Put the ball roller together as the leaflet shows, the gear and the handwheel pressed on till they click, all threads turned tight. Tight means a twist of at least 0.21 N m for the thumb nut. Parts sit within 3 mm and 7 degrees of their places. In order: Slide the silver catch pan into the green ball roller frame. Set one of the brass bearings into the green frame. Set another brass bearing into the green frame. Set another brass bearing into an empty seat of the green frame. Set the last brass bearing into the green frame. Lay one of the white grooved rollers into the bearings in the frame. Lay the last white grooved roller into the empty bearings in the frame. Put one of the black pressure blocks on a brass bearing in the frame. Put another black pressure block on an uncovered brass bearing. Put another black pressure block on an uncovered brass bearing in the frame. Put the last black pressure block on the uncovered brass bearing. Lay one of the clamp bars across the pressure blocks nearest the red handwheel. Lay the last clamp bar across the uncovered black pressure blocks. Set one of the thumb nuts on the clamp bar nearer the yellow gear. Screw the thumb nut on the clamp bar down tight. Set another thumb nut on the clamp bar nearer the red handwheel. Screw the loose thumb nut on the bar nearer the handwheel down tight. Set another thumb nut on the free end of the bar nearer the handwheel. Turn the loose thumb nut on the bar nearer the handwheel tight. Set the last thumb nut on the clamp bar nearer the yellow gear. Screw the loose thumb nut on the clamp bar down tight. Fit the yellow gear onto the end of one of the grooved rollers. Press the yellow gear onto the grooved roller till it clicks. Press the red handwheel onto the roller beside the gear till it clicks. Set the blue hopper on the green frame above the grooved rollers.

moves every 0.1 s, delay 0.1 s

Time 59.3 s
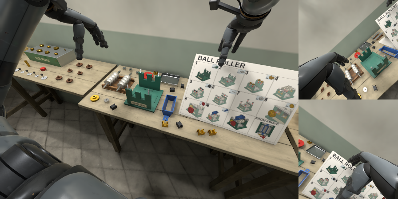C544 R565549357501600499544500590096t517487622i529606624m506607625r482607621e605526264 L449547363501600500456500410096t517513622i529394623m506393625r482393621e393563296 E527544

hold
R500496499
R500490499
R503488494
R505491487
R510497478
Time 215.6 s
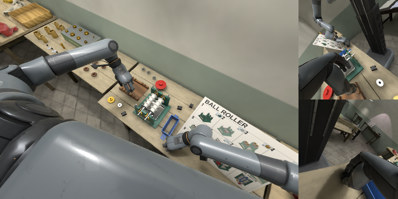C559 R532681277500600500400500491013t516531623i525560625m506561624r487540562e617588236 L467645352500600500425500566049t517486623i526421625m506421624r487460567e400573304 E522560

R500499500
R499490501500499500500
R497480504500497500500r500501497
R492470510500492500500
R485463517500486500500
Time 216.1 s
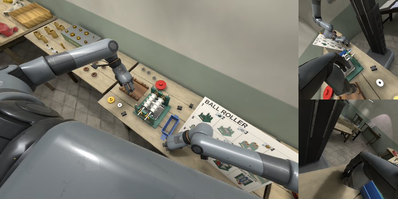C559 R530673279500600500401500485013t516531623i525560625m506561624r487541558e618585239 L467645352500600500425500566049t517486623i526421625m506421624r487460567e400573304 E522560

R481459523500483500500
R479458525499482500500r500501499
R478458526499482500500
R478460527500482500500e481486544
R476463529500482501500
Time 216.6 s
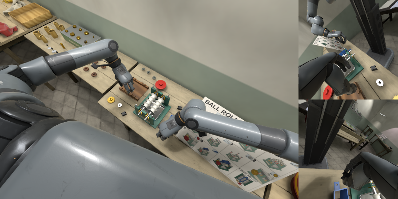C559 R520653291500600500410500457013t516531623i525560625m506561624r487542556e611578261 L467646352500600500425500566049t517486623i526421625m506421624r487460567e400573304 E522560

R473468532499482501500
R471476535499482500500
R471484535500483500500
R474494530500486500500
R479503524500489500500
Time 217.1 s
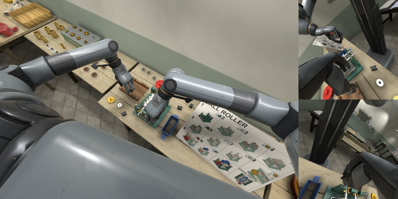C560 R505640308500600500429500429013t516531623i525560625m506561624r486542556e590575281 L467646352500600500425500566049t517486623i526421625m506421624r487460567e400573304 E522560

R486513517501490500500
R491520511501491500500
R496521506501494500500
R499518502500496500500
R500511500
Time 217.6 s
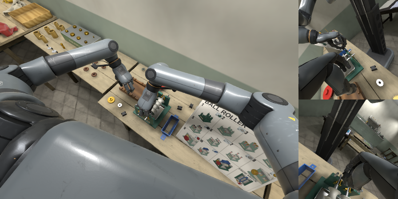C559 R499649316500600500442500418013t516531623i525560625m506561624r486542556e577578285 L467646352500600500425500566049t517486623i526421625m506421624r487460567e400573304 E522560

R500504500
hold
hold
hold
R500501500500501500500
R500503500498503499500t504521493r500501500
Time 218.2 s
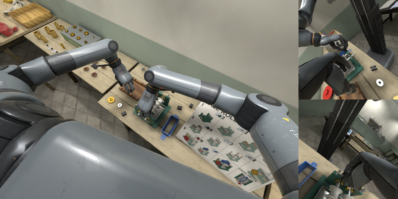C559 R499650316500600500442500418013t516531623i525560625m506561624r486542556e577579285 L467646352500600500425500566049t517486623i526421625m506421624r487460567e400573304 E522560

R500505500498503499500
R500504500
R500503500
R500504500
R500505500e498499502
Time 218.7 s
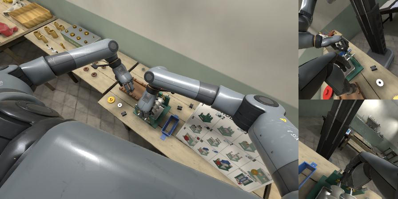C559 R499653316501600498440499420013t517531624i525560625m506561624r486543556e576580285 L467646352500600500425500566049t517486623i526421625m506421624r487460567e400573304 E522560

R500505500
R500505500
R500506499
R500506499
R500505500
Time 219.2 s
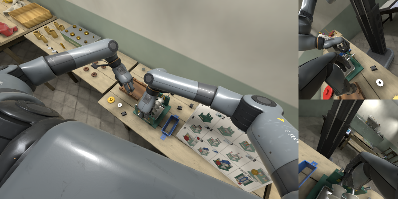C559 R499656316501600498440499420013t517531624i525560625m506561624r486543556e575580285 L467645352500600500425500566049t517486623i526421625m506421624r487460567e400573304 E522560

R500505500
R500505500
R501504500
hold
hold
R501502500t502515496i499491497m500494498
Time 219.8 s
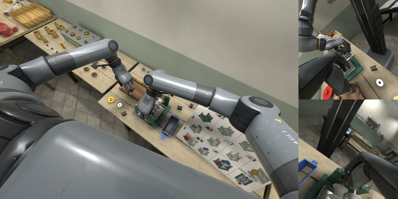C559 R499657316501600498440499420015t517530624i525561625m506562624r486543556e574581285 L467645352500600500425500566049t517486623i526421625m506421624r487460567e400573304 E522560

R501503500t501504499i500497499m500498499
Rt500499500i500501500m500501500
Rt500499500i500501500m500502500
Rt500498500i500502500m500502500
Rt500498500i500502500m500502500
Rt500497500i500503500m500503500
R500498500m500502500 L500499499
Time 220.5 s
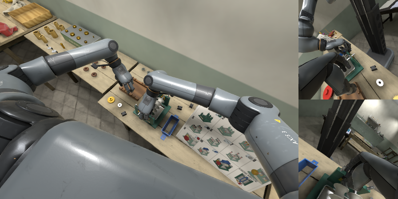C559 R499658316501600498440499420021t516528624i525564625m506565624r486543556e574581285 L467645352500600500425500566049t517486623i526421625m506421624r487460567e400573304 E522560

R500489500t500497500m500501500 L500494499
R502479500m500499500 L499490498t500499500i500501499
R509473497t500501500i500502500r500498504 L498497492500502500500
R518472493i500501499m500500501r500497506 L496508485500504500500t500498500i500502500m500502500
R530473488m500501500r500497507e536485492 L494521478500508500500t500495500i500502500
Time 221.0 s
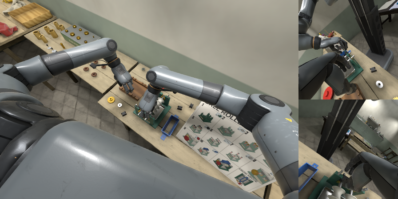C559 R505646314501600498440499420022t516527624i525566625m506565625r487541561e582577284 L466646347500600500428500569047t517485623i526422624m506421624r487460567e398571302 E522560

R540475485500500500500t500501500r500499506e543483486 L492531472500510500500t500498500
R545478484r500500504 L491537467500512500500t500496500i500502500m500502500
R547482483500500500500r500500503 L490538467500513500500t500488499i500506500m500506499r500500498
R548484481500500500500 L490535470500511500500t499500500i500500501m500501500r500499500
R548484482r500500501 L492530476500509500500t500493499i500504499m500504499r500500499
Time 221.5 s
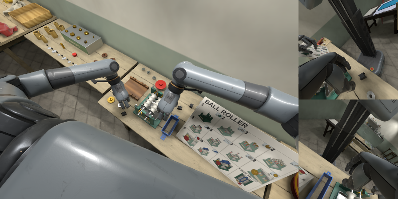C559 R530635305500600500440500420022t517527624i525566625m506566624r487540566e605570273 L461665330500600500444500583035t517477623i526426625m506426624r487459566e397577297 E522560

R548485482500500500500e534481469 L495524485500506500500t500504501i500499500m500500501r500500501
R547485483 L498518494500503500500
R546485484 L500510498
R542486485 L500503500t500502500
R533490487
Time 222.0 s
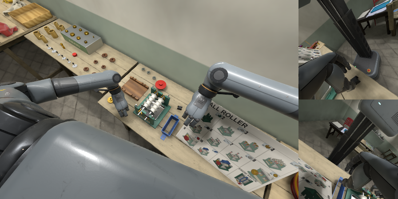C559 R552627298500600500440500420022t517527624i525566625m506566624r487540567e621560255 L460672327500600500448500585037t517480624i526426625m506426625r487460566e398580295 E522560

R521493492500500500500
R510497496 L500500500
hold
hold
hold
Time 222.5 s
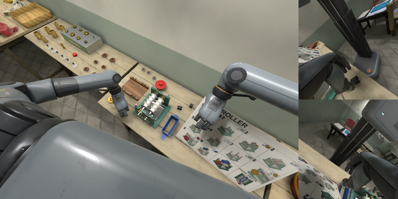C559 R558626295500600500440500420022t517527624i525566625m506566624r487540567e624558250 L460672327500600500448500585038t517480624i526426625m506426625r487460567e398580295 E522560

L502507500
L503514501t500498500i500502500m500502500
L502518501500501501500t500495499m500503499
L501519501t500498500m500503500
L500515500t500497500i500501500m500502500
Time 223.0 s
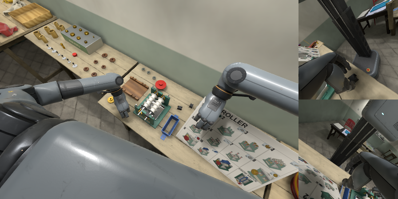C559 R558626296500600500440500420022t517527624i525566625m506566624r487540567e624558251 L461680328499600499449500586033t517477623i526428625m506429624r487460567e401585296 E522560

L500509499t501491499i500505499m500504499r500500498
L500504499t500499500i500501500m500501500r500500501
Lt500493499i500505500m500505499r500500499
L500500500t499504501i500499501m500499501r500500501
Lt500500501i500501500m500502500
Lt500498501i500505500m500504501
